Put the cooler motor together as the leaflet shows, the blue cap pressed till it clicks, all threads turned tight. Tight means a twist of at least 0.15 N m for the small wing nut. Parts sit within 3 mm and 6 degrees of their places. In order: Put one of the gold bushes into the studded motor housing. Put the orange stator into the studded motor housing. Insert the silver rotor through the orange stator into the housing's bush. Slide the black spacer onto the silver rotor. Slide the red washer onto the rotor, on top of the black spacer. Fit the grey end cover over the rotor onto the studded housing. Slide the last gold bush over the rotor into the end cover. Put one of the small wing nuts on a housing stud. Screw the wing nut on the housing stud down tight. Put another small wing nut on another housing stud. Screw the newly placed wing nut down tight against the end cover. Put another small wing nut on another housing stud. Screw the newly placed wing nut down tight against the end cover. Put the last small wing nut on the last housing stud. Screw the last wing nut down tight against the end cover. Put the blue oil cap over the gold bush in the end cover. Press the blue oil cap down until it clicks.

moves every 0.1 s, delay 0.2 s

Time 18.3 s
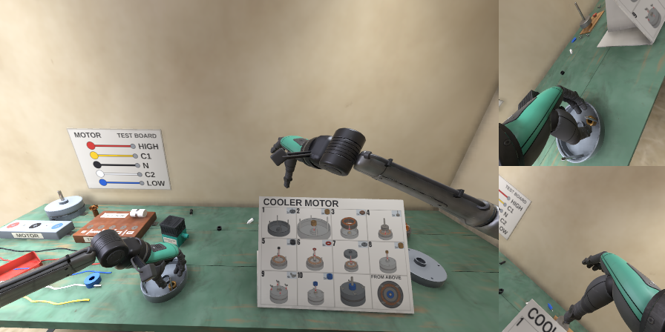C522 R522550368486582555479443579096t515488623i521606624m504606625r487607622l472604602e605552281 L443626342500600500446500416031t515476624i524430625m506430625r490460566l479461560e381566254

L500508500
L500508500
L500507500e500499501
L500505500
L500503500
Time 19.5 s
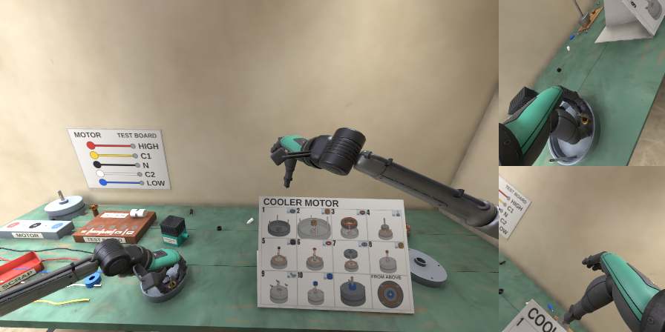C522 R522550368486582555479443579096t515488623i521606624m504606625r487607622l472604602e605552281 L443632342501600500446500416029t515474624i524431625m506431625r490460566l479461560e382567254

L500500500t500492498i500505499m500504499r500500497l501499497
Lt501492498i499505499m500505499r500500497l501499498
Ll500500498
Lt501489497i499507498m500506498r500500497l500500498
Lm500506498l500500498
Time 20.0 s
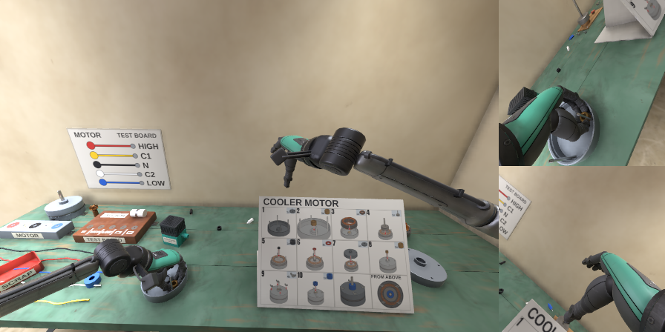C522 R522550368486582555479443579096t515488623i521606624m504606625r487607622l472604602e605552281 L443632342501600500446500416015t516465623i523435625m506436624r490460561l479460555e382567254

Lt501488496r500499497l500499498
Li499507498m500507498l500499498
Lt501487496i499508498l500499498
L500499500r499499499
L500497500t501486495l500499499
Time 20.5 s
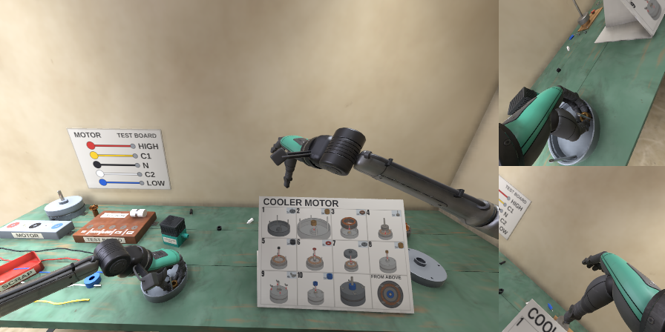C522 R522550368486582555479443579096t515488623i521606624m504606625r487607622l472604602e605552281 L443632342500600500446500416014t516465623i524436625m506436624r490459557l478459552e382567254

L500494500
L500491500t502485495m499508497r500499499
L499488500500499500500
L498484501500498500500t500496499i500503499r500499499
L497483503500496500500i500504499m500502500
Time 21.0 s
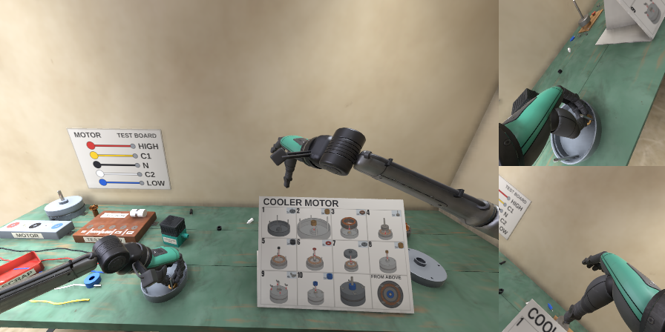C522 R522550368486582555479443579096t515488623i521606624m504606625r487607622l472604602e605552281 L443629342500600500446500416000t517453619i523443623m506443622r490458556l478458551e382566254

L495484505500493500500t498511505i501499502m501499503r500502510l501503509
L491486507501488500500
L488489508500485500500i500496501m501496502
L492493506500490500500t501496499i499502499m500502499r500500501l500500501
Lt500501500i500502500m500500501r500500501l500499500
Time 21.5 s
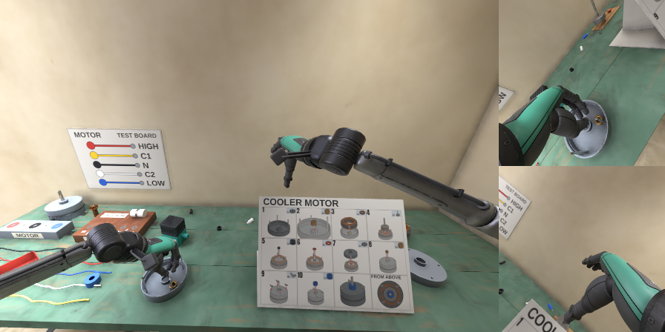C522 R522550368486582555479443579096t515488623i521606624m504606625r487607622l472604602e605552281 L440621344501600500459501409005t515462624i524442625m506443625r490460565l479461559e380564254

Ll501500500
Lt500504501m500499501l500500501
Lt500503501i500497501
Lt500512503i500485504m499506494
Lt500526503i499471503m499516475
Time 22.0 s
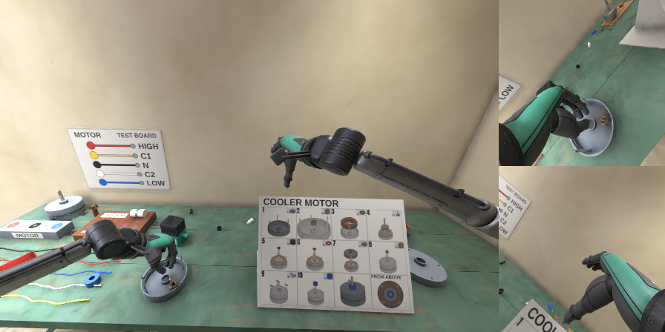C522 R522550368486582555479443579096t515488623i521606624m504606625r487607622l472604602e605552281 L439620345501600500465501406006t515463624i524443625m506443625r490460566l479461560e381564254

Lt500539500i493462499m499514459
Lt501533497i493468495m501505461l501500499
Lt500524495i494481495m501499478
Lt500512497i497489496
Li497491497m500499496
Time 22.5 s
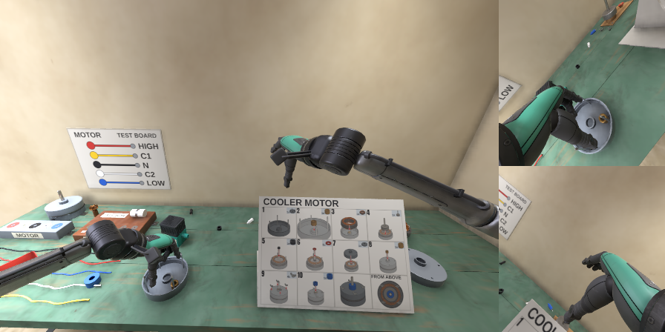C522 R522550368486582555479443579096t515488623i521606624m504606625r487607622l472604602e605552281 L439620345501600500464500407059t515504625i518402626m506457580r490460566l479461560e381564254

Li498491497
Lt500495502i499499500
L500499500t500489502i501509502
Lt500488501i501512502
Lt500489500i501512501
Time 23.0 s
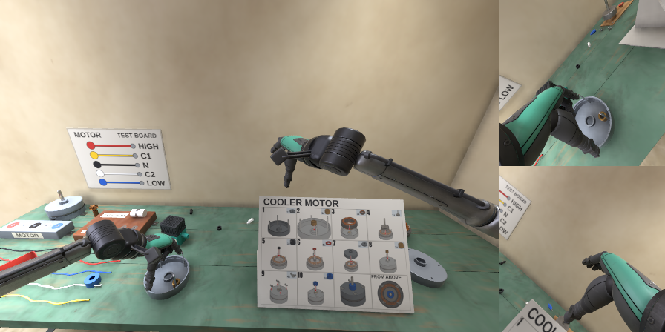C522 R522550368486582555479443579096t515488623i521606624m504606625r487607622l472604602e605552281 L439620345501600500465500407070t515510624i514395624m506456574r490460566l479461559e381564254

Li500512500
Li500512500
Lt500497498i500512500
Lt500491500i500512500
Lt500488500i500512500
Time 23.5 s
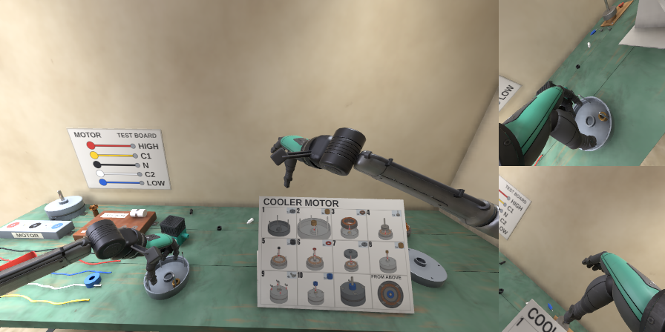C522 R522550368486582555479443579096t515488623i521606624m504606625r487607622l472604602e605552281 L439619346501600500464501407046t515496624i515416625m506456574r490460566l479461559e381563254

Lt500488500i500505500
Lt500490500i500505500
Lt500491500
L500500500t500498500i500507499r500500499
Li500501500
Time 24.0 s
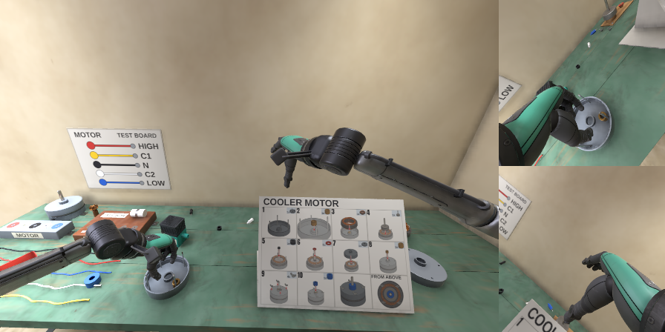C522 R522550368486582555479443579096t515488623i521606624m504606625r487607622l472604602e605552281 L439619345501600500464500407024t515481624i515428626m506456574r490460566l479461559e381563254

Lt500500499i500501500
Lt501490498i501508498m500500499r500500499l500500499
Lt500497500i499500500m500501500r500500501l500500501
Lt500497500i500503500r500501500l500500501
Lt499502501i499495501m500500501r500500501
hold
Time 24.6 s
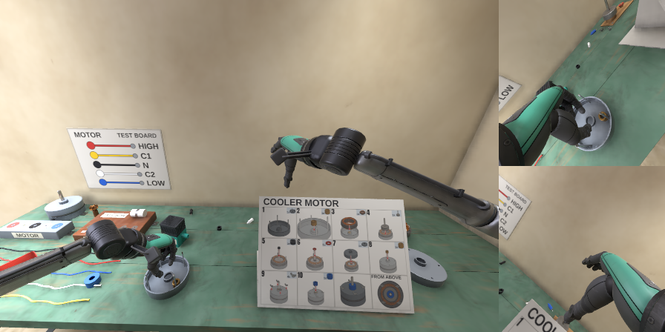C522 R522550368486582555479443579096t515488623i521606624m504606625r487607622l472604602e605552281 L439620346501600500464500407013t515473623i516436624m506457574r490460565l479461559e381564254

L501500499500502500500
L503500498500504500500
L506501496500509500500
L509502494500514500500
L510504493500515500500
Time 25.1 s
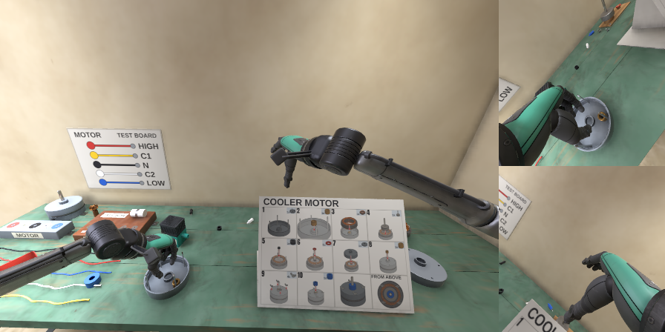C522 R522550368486582555479443579096t515488623i521606624m504606625r487607622l472604602e605552281 L439620345501600500462500408017t515475624i515431625m506457575r490460566l479461560e381564254

L509507494500513500500
L506510496500509500500
L503513498
L501512499499501500500
L500508499
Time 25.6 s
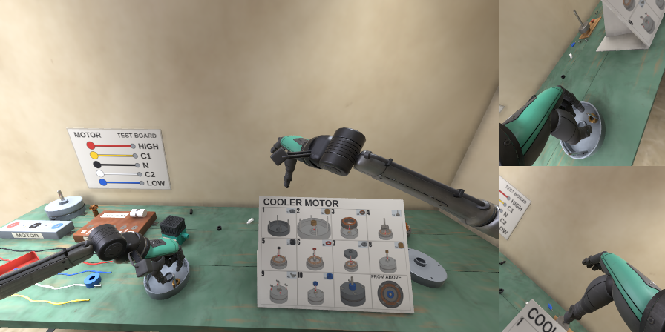C522 R522550368486582555479443579096t515488623i521606624m504606625r487607622l472604602e605552281 L444623342500600500442500419017t515475624i515431625m506457575r490460566l479461560e381565254

L500504500
hold
hold
L501500500
L501501502501499500500
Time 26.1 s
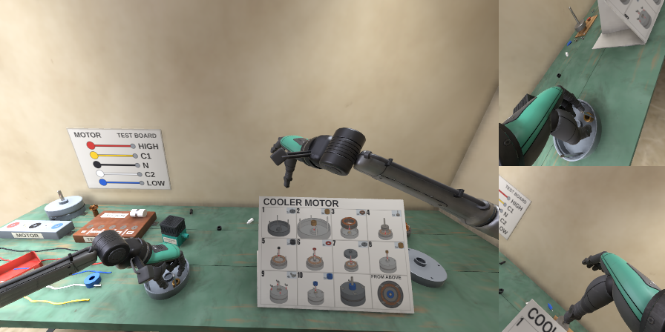C522 R522550368486582555479443579096t515488623i521606624m504606625r487607622l472604602e605552281 L444627342500600499441500419017t515475624i515431625m506457575r490460566l479461560e382566255

L502502504
L503504504500498500500
L503506503
L501508502
L500508501
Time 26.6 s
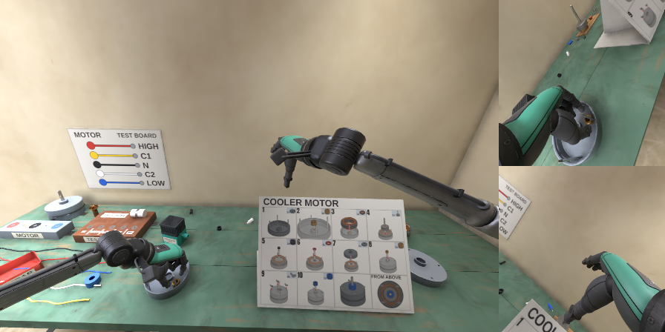C522 R522550368486582555479443579096t515488623i521606624m504606625r487607622l472604602e605552281 L445628344500600500443500418017t515475624i515431625m506457575r490460566l479461560e383567256

L500507500
L500505500
L500503500
L500502500
hold
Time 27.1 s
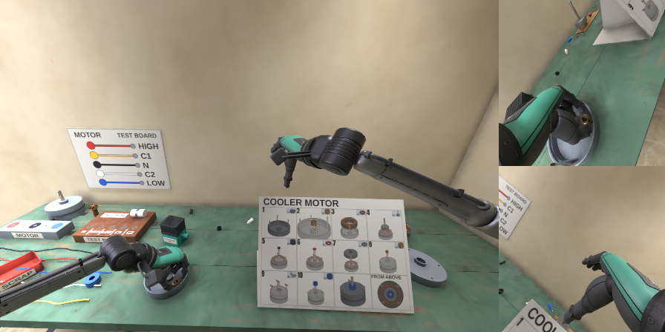C522 R522550368486582555479443579096t515488623i521606624m504606625r487607622l472604602e605552281 L445632344500600500443500418017t515475624i515431625m506457575r490460566l479461560e384569256

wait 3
L500499499t500496500i500503500
Lt500494500i500505500
Li500505500
Lt500495500i500505500
Lt500499500i500502500
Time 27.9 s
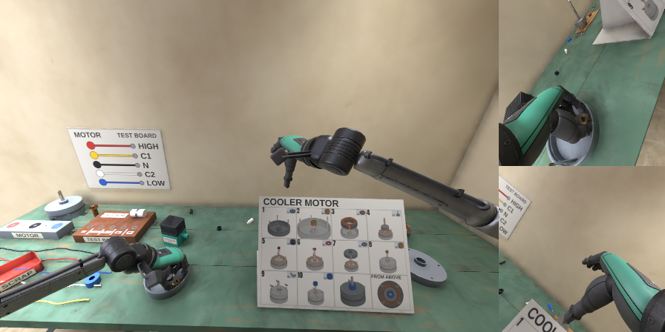C522 R522550368486582555479443579096t515488623i521606624m504606625r487607622l472604602e605552281 L445632344500600500443500418013t515472624i515433625m506457575r490460566l479461560e384569256

Lt501495498i501506498m500500498r500500498l500500499
Lt501491497i501510497m500500497r500500497l500500497
Li501509497m500500497r500500497l501500497
Lt501490498m500500497r500500497
Lt501491498m500500497r500500497l501499497
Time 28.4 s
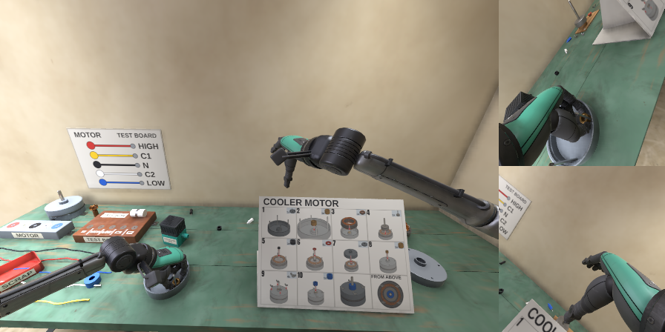C522 R522550368486582555479443579096t515488623i521606624m504606625r487607622l472604602e605552281 L445632344500600500443500418008t515469624i515437625m506456572r490460564l479461558e384569256

Lm500500497r500500497
Li501509498m500500497r500500497l500500498
Lm500500497r500499497l500500498
hold
L500499500m500500497r500499498l500499498
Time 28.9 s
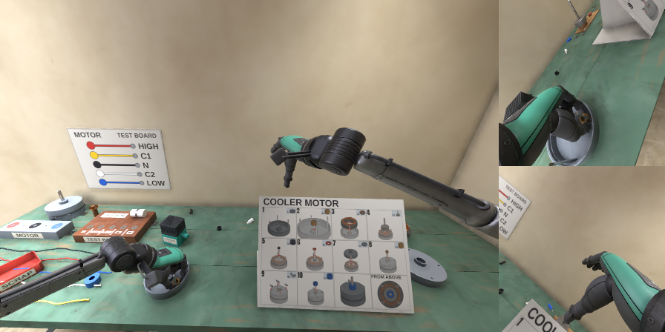C522 R522550368486582555479443579096t515488623i521606624m504606625r487607622l472604602e605552281 L445632344500600500443500418008t515469624i515437625m506456568r490460560l479460554e384569256

L499497500
L498494501
L497491502m500499498r500499499l500499499
L495488503500499500500
L493486504500498500500
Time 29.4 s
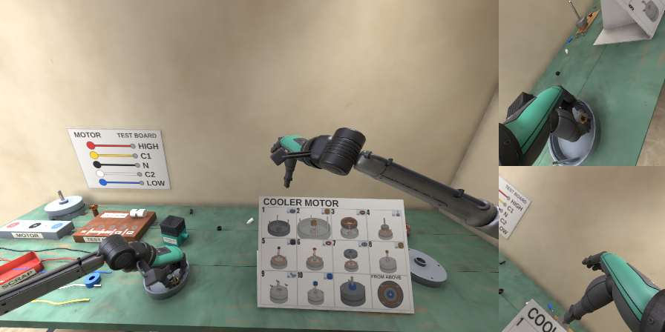C522 R522550368486582555479443579096t515488623i521606624m504606625r487607622l472604602e605552281 L445631344500600500443500418008t515469624i515437625m506456564r490459557l479459552e383568256

L491486506500495500500t500491497r499499499
L489488507500492500500
L488491508500491500500
L488493508500490501500
L491495506500492501500
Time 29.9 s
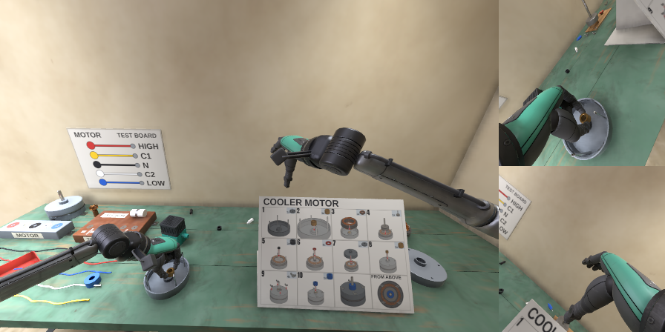C522 R522550368486582555479443579096t515488623i521606624m504606625r487607622l472604602e605552281 L440624347500600500450500413008t515469624i515437625m506455563r490457556l478458551e382566256

L495496504501495500500
L498498502501497500500
hold
hold
L500500499
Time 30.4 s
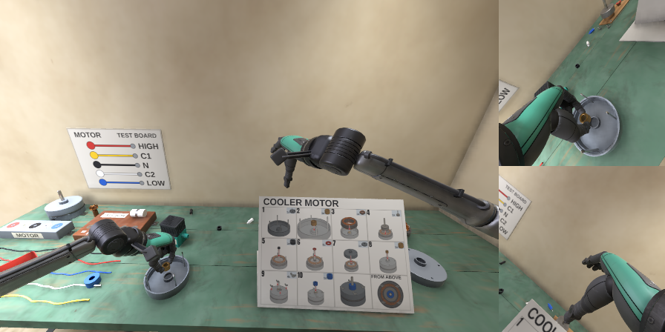C522 R522550368486582555479443579096t515488623i521606624m504606625r487607622l472604602e605552281 L437622350500600501460501408008t515469624i515437625m506455563r490457556l478458551e382565256

hold
L500502499
L501506499
L501511499e501500502
L501516499
L500516500
L500512499
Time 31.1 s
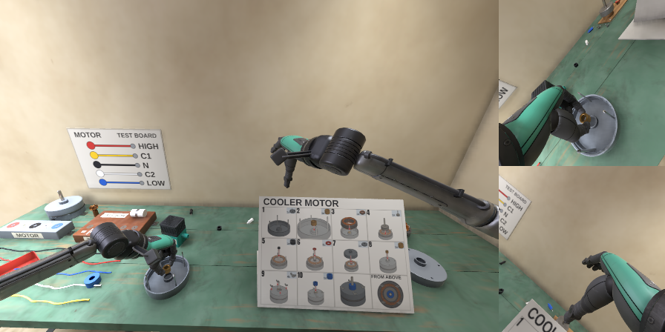C522 R522550368486582555479443579096t515488623i521606624m504606625r487607622l472604602e605552281 L437625349500600500460500408008t515469624i515437625m506455563r490457556l478458551e382566256

L500507499
L500505500
hold
hold
Lt501493499i501508498
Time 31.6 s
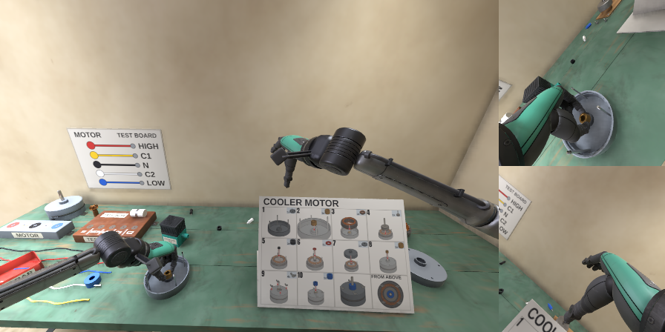C522 R522550368486582555479443579096t515488623i521606624m504606625r487607622l472604602e605552281 L437631350500600501460501408008t514469624i515437625m506455563r490457556l478458551e383567256

Lt502497500i501505499m500500501
Li501504499m500500502r500500502l501501501
Lt500498499i500502499m500500501r500500501l500500501
Lt499499499i499500500m500500499r500500499l500499500
Lt499500499i500499500r500500499l500499499
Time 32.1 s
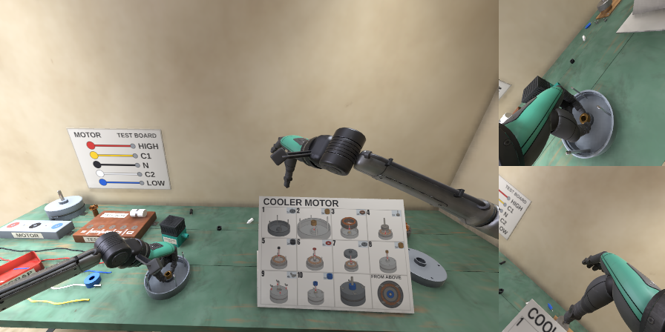C522 R522550368486582555479443579096t515488623i521606624m504606625r487607622l472604602e605552281 L437631349500600501460501408009t515470624i515437625m506455564r490457557l478459551e383568256

Lt499501500i500498500r500500499
Lt500502500i500498500
Lt500502500i500497500
Li500497500
hold
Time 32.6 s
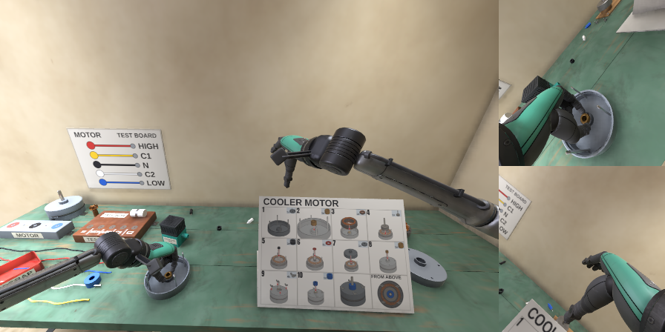C522 R522550368486582555479443579096t515488623i521606624m504606625r487607622l472604602e605552281 L437631349500600501460500408012t514472624i515435625m506455563r490458556l478458551e383568256

Lt500501500m500501505r500500503l501502503
Lt501501500m500501506r500501504l500501503
Lm500500506r500503505l500501504
Lt501501501m500500502r500501505
Lm500500502r500501505
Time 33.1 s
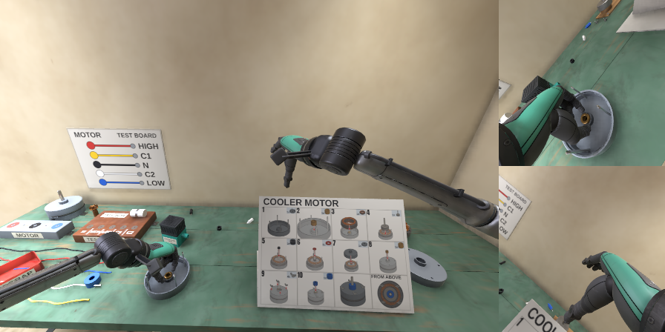C522 R522550368486582555479443579096t515488623i521606624m504606625r487607622l472604602e605552281 L437631349500600501460500408014t514473624i515432625m506456567r490458559l478459553e383568256

Lm500500502r500499503l501500502
L500499500r500500502l500500502
L500497500m500500502l500500502
L499491500m500500502l500501502
L499484500m500500502l501501502
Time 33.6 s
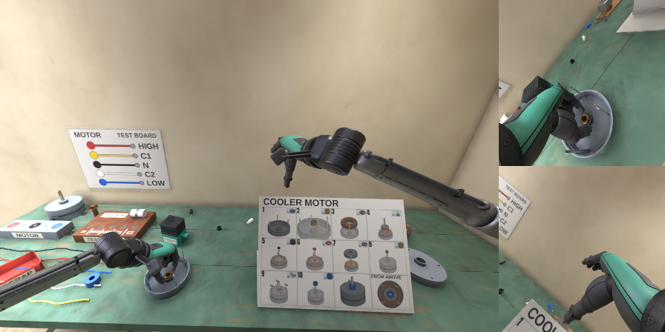C522 R522550368486582555479443579096t515488623i521606624m504606625r487607622l472604602e605552281 L437631349500600501460500408016t515474625i515432625m507456571r490460565l478460557e383568256

L500475500m500500502
L501467499
L500461500
L500459500
L500460501
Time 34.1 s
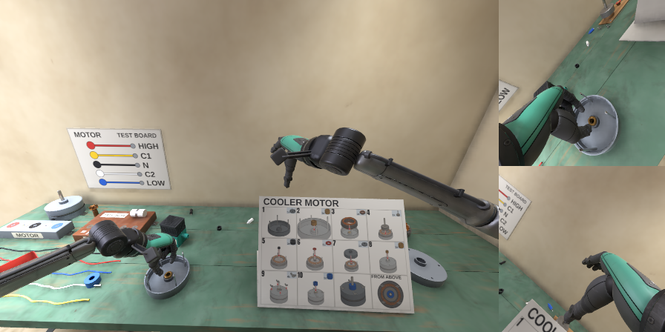C522 R522550368486582555479443579096t515488623i521606624m504606625r487607622l472604602e605552281 L437621349500600501460501408015t515474625i515432625m507457573r490460566l479461559e382564255

L501463500
L500471500
L500480500e499491502
L500489500
hold
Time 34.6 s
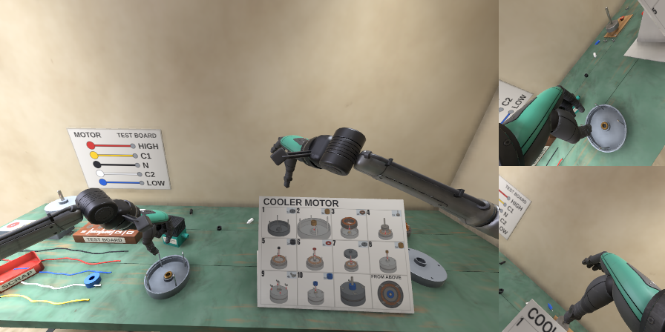C522 R522550368486582555479443579096t515488623i521606624m504606625r487607622l472604602e605552281 L437601349500600501460501408015t515474625i515432625m507457574r490460566l479461559e381559256

hold
hold
hold
Ri501500500r500489501l500498501
Ri502500500m501500500r500458494l502476507
Ri502500500m502500500r502437467l506446496
